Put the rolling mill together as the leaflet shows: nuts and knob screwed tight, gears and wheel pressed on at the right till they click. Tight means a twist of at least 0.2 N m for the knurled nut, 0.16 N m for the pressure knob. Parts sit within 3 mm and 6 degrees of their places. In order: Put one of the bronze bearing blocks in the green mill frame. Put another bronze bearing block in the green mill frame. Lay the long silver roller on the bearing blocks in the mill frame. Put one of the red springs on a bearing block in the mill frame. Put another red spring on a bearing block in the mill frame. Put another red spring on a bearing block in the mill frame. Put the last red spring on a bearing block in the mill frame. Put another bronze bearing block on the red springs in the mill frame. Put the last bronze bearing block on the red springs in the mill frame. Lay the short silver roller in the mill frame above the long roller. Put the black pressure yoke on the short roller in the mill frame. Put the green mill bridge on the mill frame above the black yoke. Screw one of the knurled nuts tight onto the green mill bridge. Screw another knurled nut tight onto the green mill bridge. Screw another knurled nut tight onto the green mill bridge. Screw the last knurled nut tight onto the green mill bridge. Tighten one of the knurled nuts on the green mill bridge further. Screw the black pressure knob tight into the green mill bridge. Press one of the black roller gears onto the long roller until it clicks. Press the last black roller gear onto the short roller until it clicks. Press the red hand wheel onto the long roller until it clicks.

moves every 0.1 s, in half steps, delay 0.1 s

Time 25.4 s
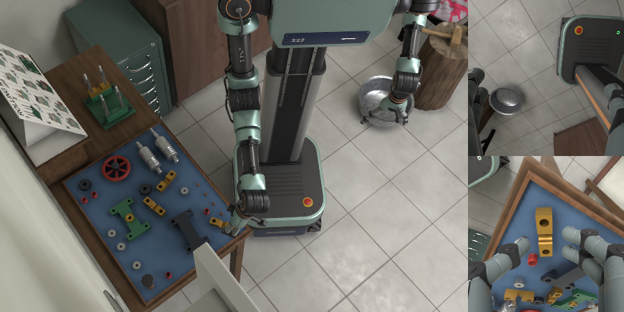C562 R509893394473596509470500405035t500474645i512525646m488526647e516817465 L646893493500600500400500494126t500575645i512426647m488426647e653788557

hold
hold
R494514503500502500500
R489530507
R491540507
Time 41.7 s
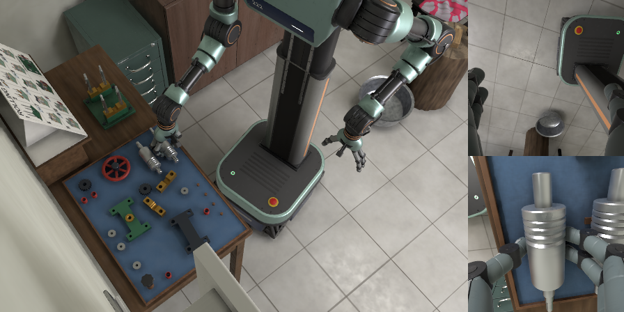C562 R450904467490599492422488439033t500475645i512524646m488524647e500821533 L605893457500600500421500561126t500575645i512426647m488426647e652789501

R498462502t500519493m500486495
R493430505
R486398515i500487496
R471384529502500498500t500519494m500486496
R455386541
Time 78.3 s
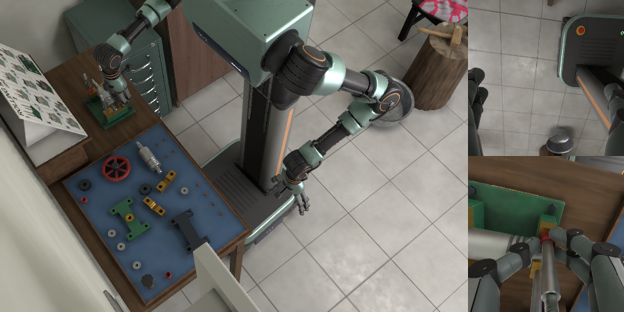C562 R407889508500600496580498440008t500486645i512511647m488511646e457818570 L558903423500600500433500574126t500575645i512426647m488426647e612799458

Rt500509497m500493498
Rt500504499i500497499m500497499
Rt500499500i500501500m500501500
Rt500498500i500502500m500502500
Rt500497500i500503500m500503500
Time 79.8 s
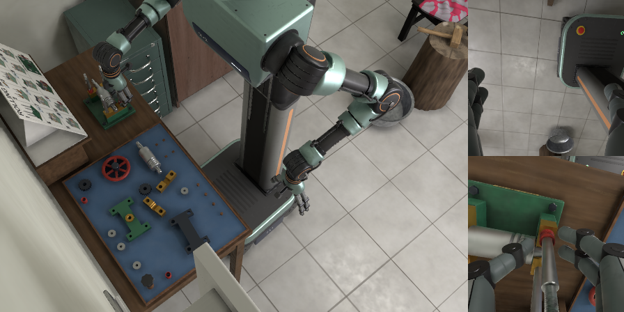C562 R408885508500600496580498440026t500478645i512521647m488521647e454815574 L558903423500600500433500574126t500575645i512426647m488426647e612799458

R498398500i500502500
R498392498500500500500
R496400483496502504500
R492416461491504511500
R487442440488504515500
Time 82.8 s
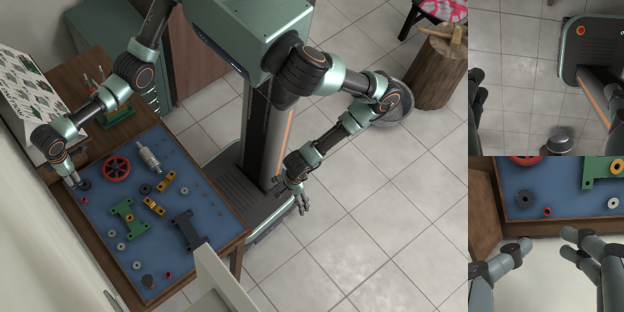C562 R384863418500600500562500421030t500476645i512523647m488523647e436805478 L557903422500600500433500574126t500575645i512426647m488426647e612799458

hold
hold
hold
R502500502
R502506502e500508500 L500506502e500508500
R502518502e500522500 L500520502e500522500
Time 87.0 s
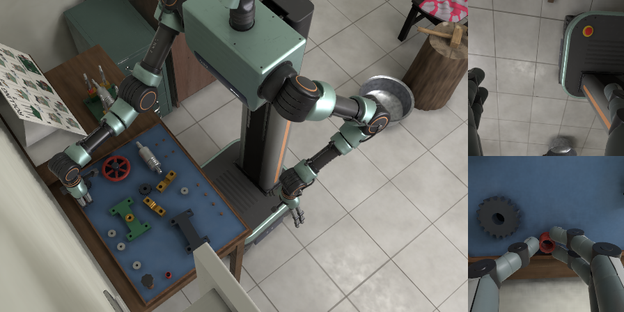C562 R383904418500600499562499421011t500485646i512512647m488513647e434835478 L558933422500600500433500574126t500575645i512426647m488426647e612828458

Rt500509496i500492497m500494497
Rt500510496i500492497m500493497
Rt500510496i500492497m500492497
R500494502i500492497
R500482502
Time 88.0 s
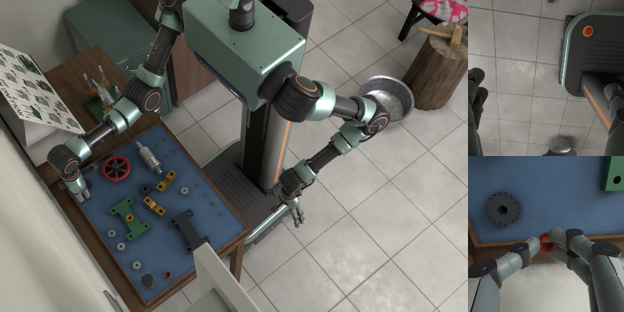C562 R385892417498600493560496420008t500486645i512510646m488512646e439839480 L557933422500600500433500574126t500575645i512426647m488426647e612828458

R503394528470510513500
R501394542470508513500
R499394558470504515500
R502396571472500519500
R507400581475494521500
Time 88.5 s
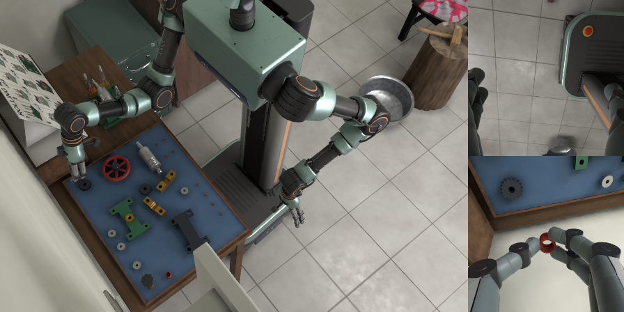C562 R385861426483592464556479420008t500486645i512510646m488512646e446850493 L557933422500600500433500574126t500575645i512426647m488426647e612828458

R512406590481484524500
R515422596491476527500
R519444601503466528500
R519470603513458526500
R508502604528454517500
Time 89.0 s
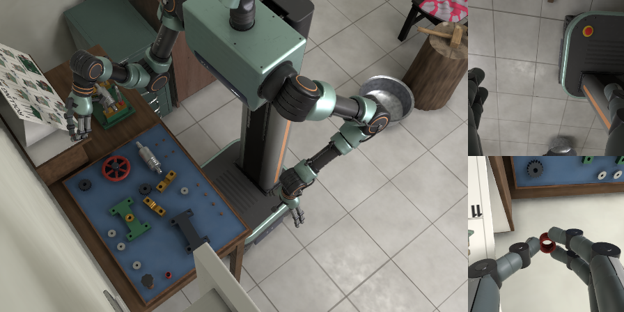C562 R388841448471583451573486433008t500486645i512510646m488512646e438854515 L558933422500600500433500574126t500575645i512426647m488426647e612828458

R494528606539456508500
R478544608542464499500
R466550607541474491500
R456548604538484484500
R452544605534492482500
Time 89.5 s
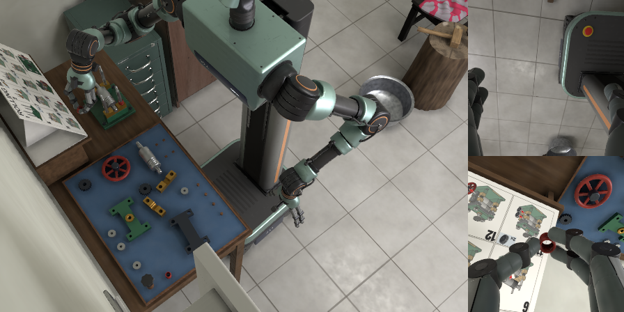C562 R385850479483595474593507463008t500486645i512510646m488512646e418835559 L557933423500600500433500574126t500575645i512426647m488426647e612828458

R448538607532500482500
R451530599528506483500
R463524578520506486500
R473516557513506491500
R487508529506504497500
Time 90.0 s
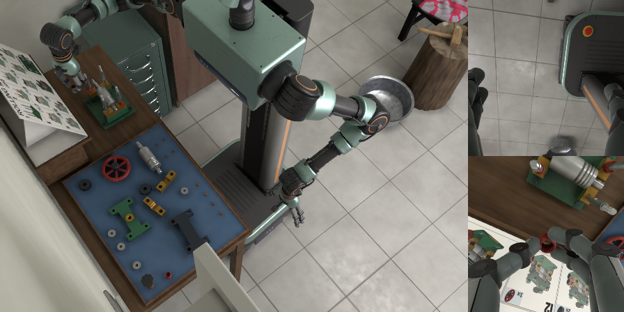C562 R373859503497600497593502463008t500486645i512510646m488512646e414821570 L557933423500600500433500574126t500575645i512426647m488426647e612828458

hold
hold
hold
hold
hold
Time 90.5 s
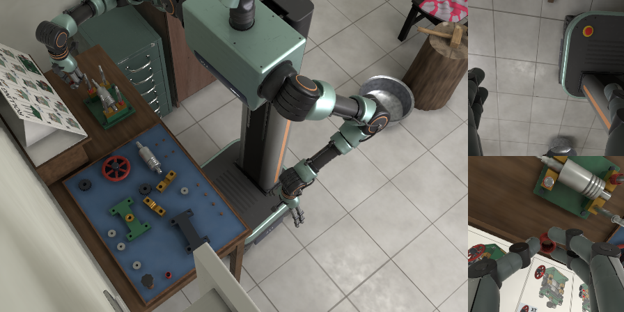C562 R371860506499600500592501462008t500486645i512510646m488512646e414819572 L557933423500600500433500574126t500575645i512426647m488426647e612828458

R502498498
hold
R502498498
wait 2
Rt500510495m500494498 B498500500
B490498500
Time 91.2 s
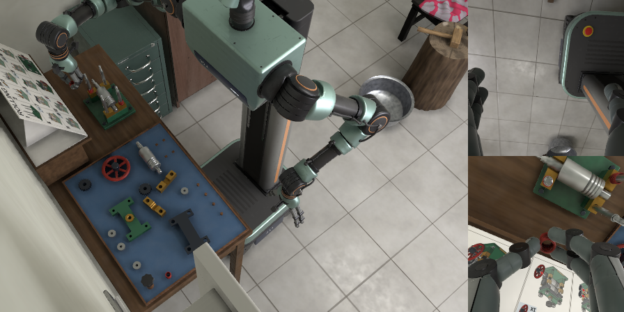C562 R372860506498600499592501462008t500486645i512510646m488512646e414820572 L557933423500600500433500574126t500575645i512426647m488426647e612828458

B475495501
B460493502
B450491503
B447490503
B453491502
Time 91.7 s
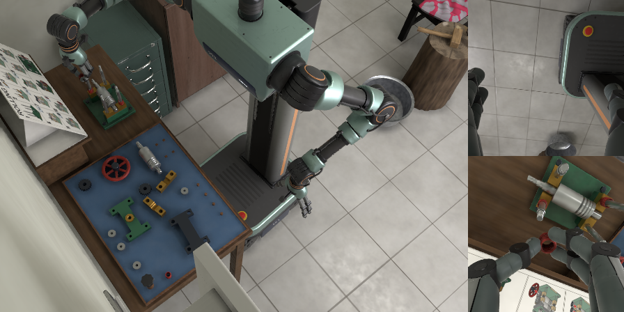C562 R383860520498600500593501462008t500486644i512511647m488512646e426819589 L569933438500600500432500573126t500575645i512426647m488426647e625828475

B465494501
B480497501
R493502487
hold
hold
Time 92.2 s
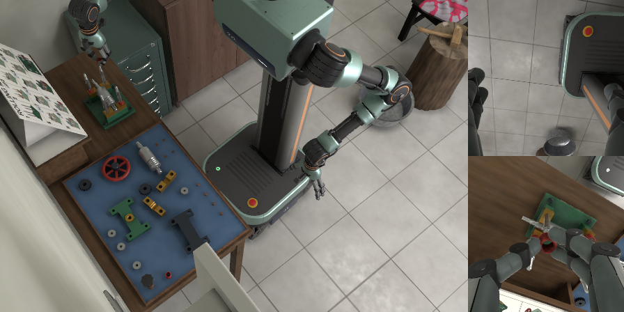C562 R391860530498600499593501463008t500486644i512511647m488512646e432820595 L578933449500600500432500573126t500575645i512426647m488426647e631829484

hold
hold
hold
hold
hold
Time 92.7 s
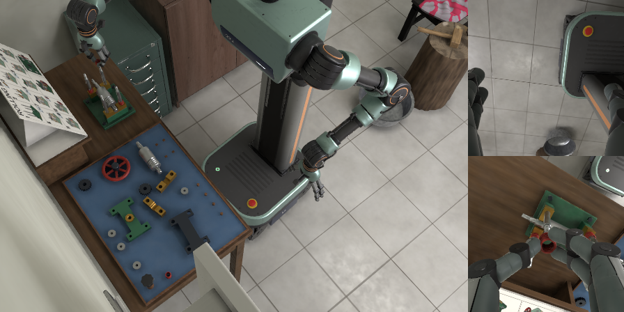C562 R391860530498600499593501463008t500486644i512511647m488512646e432820595 L577933448500600500432500573126t500575645i512426647m488426647e631828483

hold
R498500500501500494500
R498502502499500488500
R500510500
R502520500
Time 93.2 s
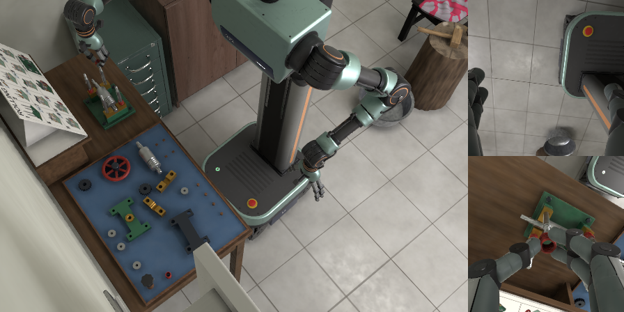C562 R390861529504600499593496463008t500486644i512511647m488512646e432822593 L577933448500600500432500573126t500575645i512426647m488426647e631828483

R502530500
R502536500
R502538500t500509497m500492497
R502542500
R500552500
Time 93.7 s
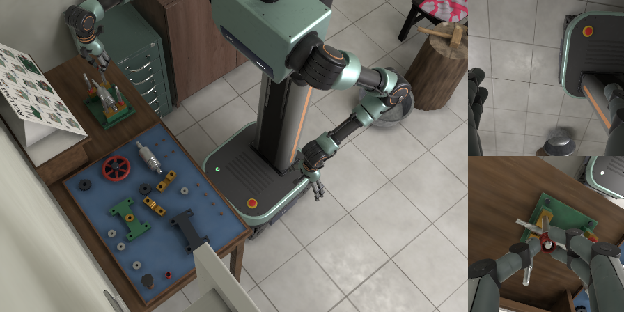C562 R390870529504600499593496463008t500486644i512511646m488512646e435828592 L577933448500600500432500573126t500575645i512426647m488426647e631828483

R500564500
R502570500
R502564498
R502548498
R502530500
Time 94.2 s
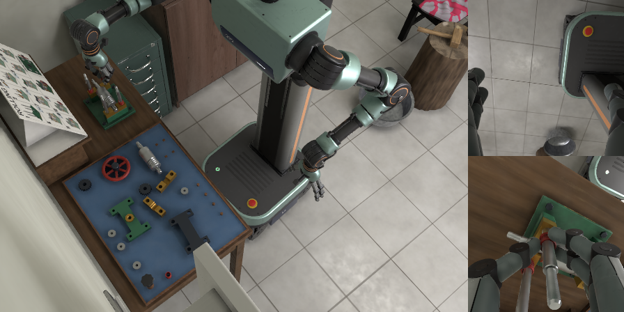C562 R390887529504600499593496463008t500486645i512511646m488512646e442837587 L577933448500600500432500573126t500575645i512426647m488426647e631828483

R500512500
hold
hold
hold
Rt500505498i500496499m500496499
Rt500499500i500499500m500499500
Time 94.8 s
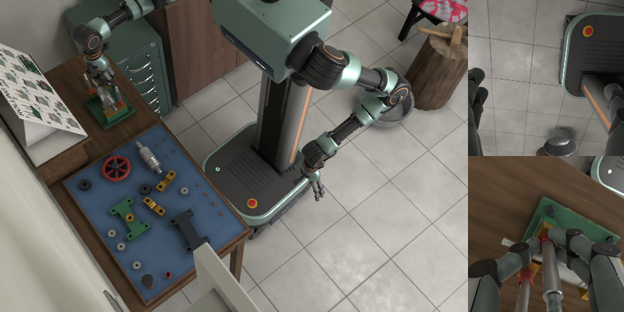C562 R390889529504600499593496463010t500485645i512511647m488512646e443838587 L577933448500600500432500573126t500575645i512426647m488426647e631828483

Rt500498500i500502500m500502500
Rt500497500i500503500m500503500
Rt500497500i500504500m500504500
Rt500494500i500509500m500507500
R502498500t500496500i500509499
Rt500497500i500506500
Ri500502500
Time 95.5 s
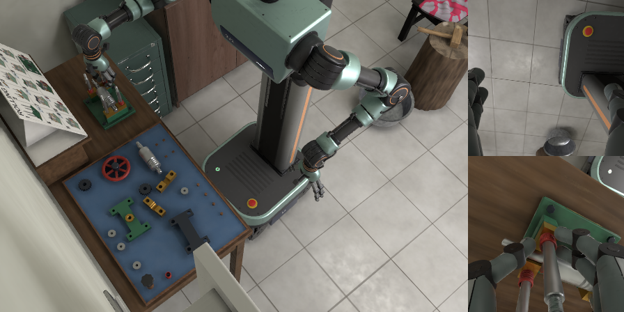C562 R390890529504600499593496463024t500479645i512520646m488519646e443838587 L577933448500600500432500573126t500575645i512426647m488426647e631828483

Rm500501500
R500490500
R500472500
R500446500
R502420500
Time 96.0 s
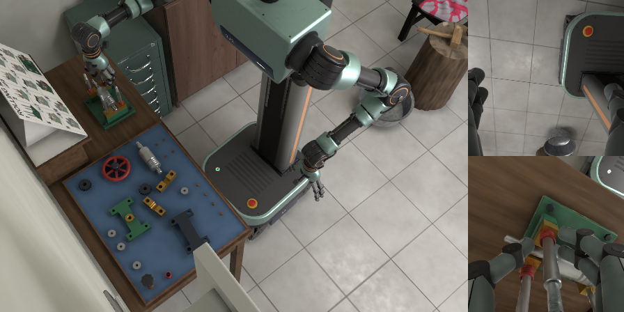C562 R390884529504600499593496463025t500479645i512521647m488521646e440835589 L577933448500600500432500573126t500575645i512426647m488426647e631828483

R502402500
R502394500
R503396494500502498500t500497500i500502500m500502500
R506406487498504498500
R508434465492506499500
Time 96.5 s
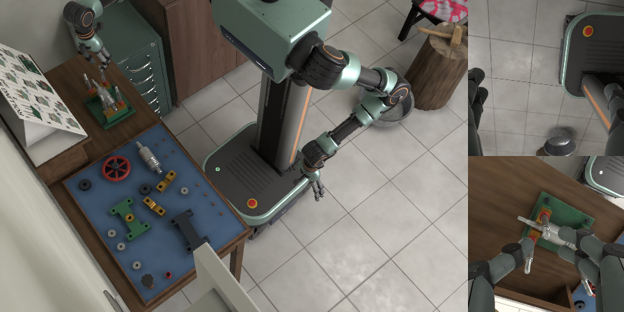C562 R390860529504600499592496462027t500477645i512522647m488521646e433824592 L577933448500600500432500573126t500575645i512426647m488426647e631828483

R509476437484508500500
R510508409476510501500
R512528393474510501500
R515534385472508501500
R517534383474508501500
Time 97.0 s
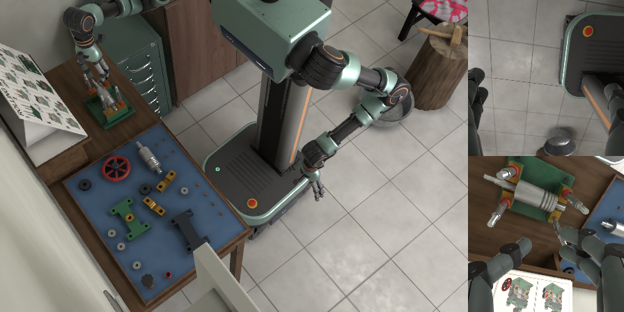C562 R393860504503598478589487456030t500476645i512523647m488523646e435838573 L577933448500600500432500573126t500575645i512426647m488426647e631828483

R517528383476508501500
R521524382478506501500
R521518382480506502500
R526514380480506500500
R528506380484504500500
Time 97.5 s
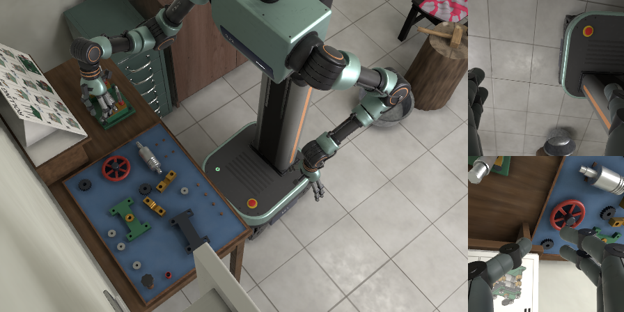C562 R399866471501591459586478454030t500476645i512523647m488523646e447850545 L577933448500600500432500573126t500575645i512426647m488426647e631828483

R529504383488502501500
R531504383496500502500
R535504383504498502500
R534510395516496504500
R529524423530492505500
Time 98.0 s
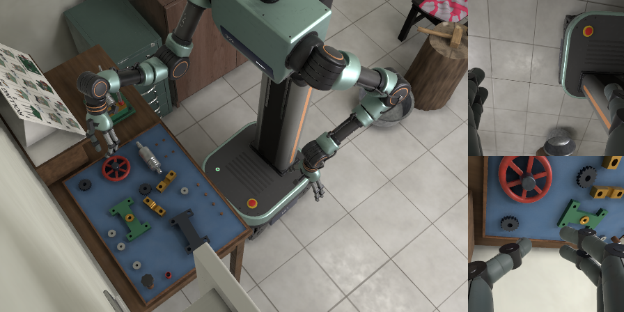C562 R407868440501591460587479455030t500476645i512523647m488523646e459846514 L577933448500600500432500573126t500575645i512426647m488426647e631828483

R516540462544492505500
R502560504554494502500
R493568529548498501500
R492562531532500502500
R496542520516500502500
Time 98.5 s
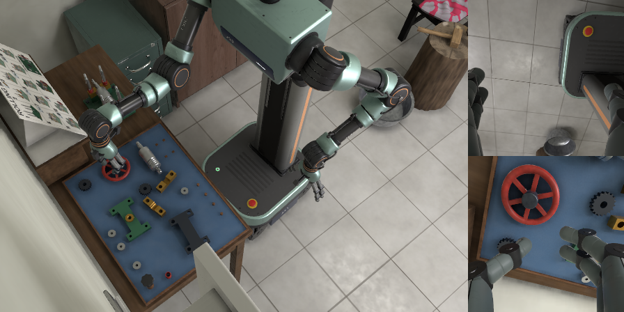C562 R408882439500600496589498455030t500476645i512523647m488523646e459837501 L577933448500600500432500573126t500575645i512426647m488426647e631828483

R499518510
hold
hold
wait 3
R498498504
hold
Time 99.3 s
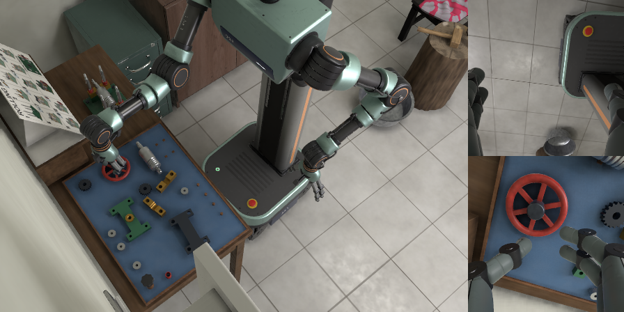C562 R407886440500600500589500455030t500476645i512523647m488523646e458836501 L577933448500600500432500573126t500575645i512426647m488426647e631828483

hold
hold
B502503504
B508512514
R502498500 B515524529
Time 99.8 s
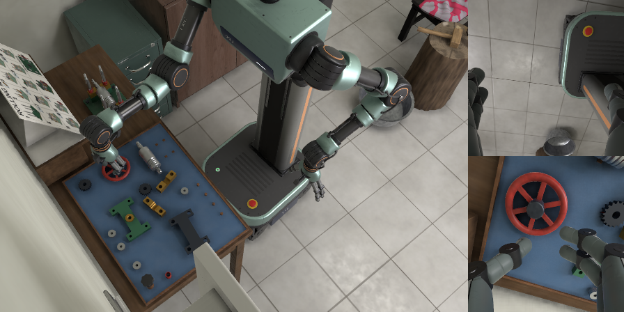C562 R409886437500600500590500456030t500476645i512523647m488523646e459836497 L579933447500600500431500572126t500575645i512426647m488426647e632828483

B522536543
B527546556
B531551562
B531553564
B529549559
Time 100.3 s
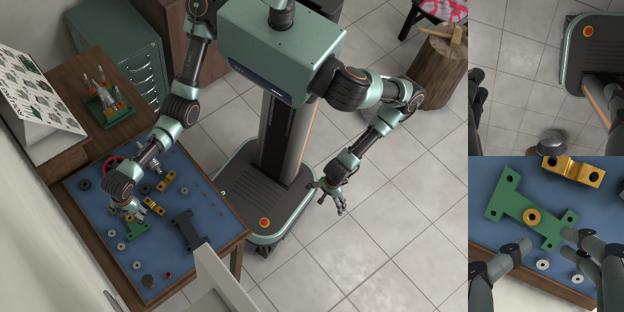C562 R432887390500600500596500473030t500476645i512523647m488523646e468836465 L597933430500600500419500559126t500575645i512426647m488426647e642828476

B525543553
B520532541
B513521527
B506509512
hold
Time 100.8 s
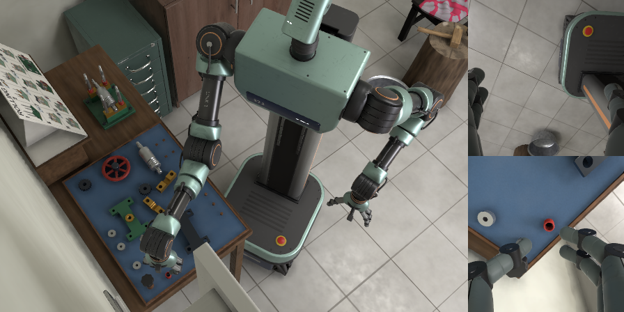C562 R459886354499600501599501488030t500476645i512523647m488523646e486837429 L616933419500600500411499545126t500575645i512426647m488426647e654828472

hold
hold
hold
hold
hold
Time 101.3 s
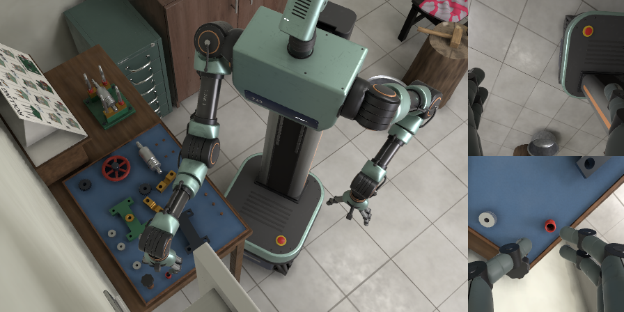C562 R458886355500600500599500488030t500476645i512523647m488523646e485836429 L615933420500600500411500546126t500575645i512426647m488426647e654828472

hold
hold
hold
R502522498
R502546496500502500500
